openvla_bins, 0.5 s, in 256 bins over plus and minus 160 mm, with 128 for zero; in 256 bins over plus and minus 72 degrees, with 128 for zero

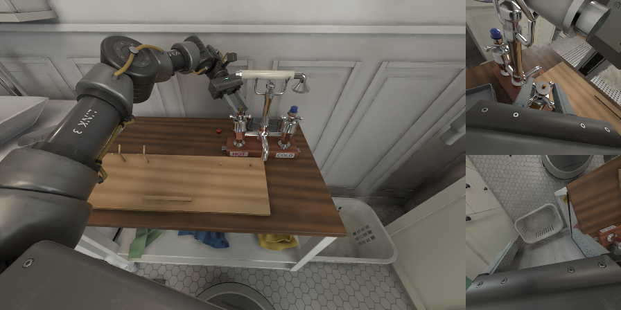R 462 -22 292, 0 71 70, -96 -19 20, 110. L 25 -158 555, 52 85 -11, -79 43 -45, 38. Base. Head 16 44. Camera 458, 0 -72 -70

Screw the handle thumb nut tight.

128 128 128 128 128 128 255 128 129 128 128 93 94 88 128 128 128 128 128
